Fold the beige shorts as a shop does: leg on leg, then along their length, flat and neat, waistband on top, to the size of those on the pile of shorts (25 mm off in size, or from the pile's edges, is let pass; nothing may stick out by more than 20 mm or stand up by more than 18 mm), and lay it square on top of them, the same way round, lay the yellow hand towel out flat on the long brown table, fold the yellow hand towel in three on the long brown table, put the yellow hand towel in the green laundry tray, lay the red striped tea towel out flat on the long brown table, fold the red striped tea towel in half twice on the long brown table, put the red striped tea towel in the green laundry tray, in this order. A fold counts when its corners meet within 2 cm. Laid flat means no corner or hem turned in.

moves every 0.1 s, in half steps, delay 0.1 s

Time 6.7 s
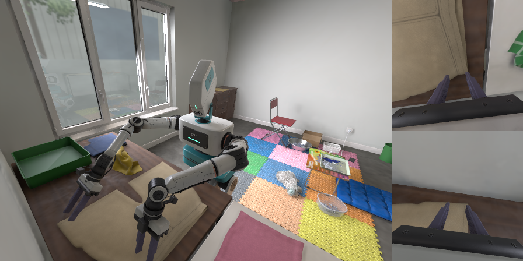C524 R364667375456569442421500561049e411601484 L459667337481595475579500439050e540588382

R490504487
L500496500
hold
R498504499 L500502500
R500508500 L500510500
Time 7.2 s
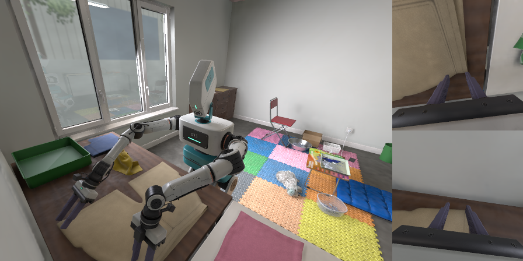C524 R360670371453564439421500561049e413607481 L458670333479594473579500439050e538591382

R500516500 L500520500e506516496
R500520500 L501524498e505522493
R500518500 L501522498e507522494
R500516500 L500520500e503514497
R499518502 L500522500
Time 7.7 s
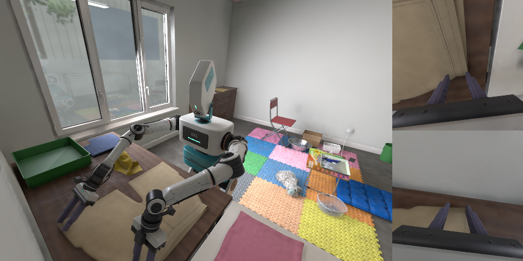C524 R360674371453564439421500561049e414609480 L458675333479594473579500439050e539595381

R499512502 L500514500
hold
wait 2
R500508500 L500506500
R500510500 L500510500
hold
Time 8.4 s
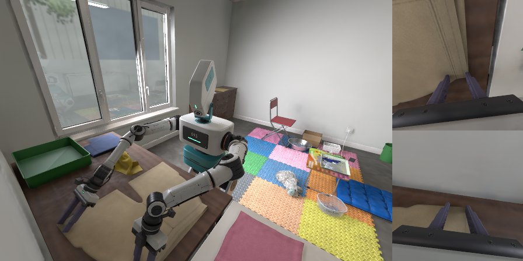C524 R360676371453564439421500561049e414610480 L458678333479594473579500439050e538596380

L500510500500500500500
hold
hold
R503510499501500498494 L499510502502500501494
R503510497503500499490 L497510503502500501490
R505510498503500499490 L494510504503500499490
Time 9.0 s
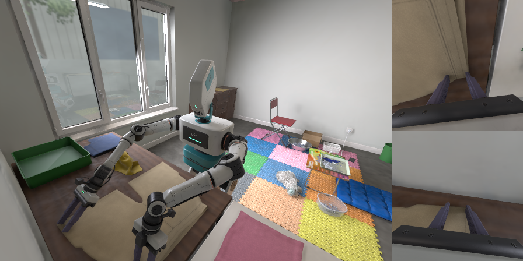C524 R360676371453563439421500561049e414610480 L458678333479594472579500439050e539596380

R508510497501500498490 L494510504503500499490
R506510496501500498492 L493510506
R508510495501500498490 L493510506502502501490
R508510495501500498490 L493510506502502501490
R508510495501500498490 L493510506
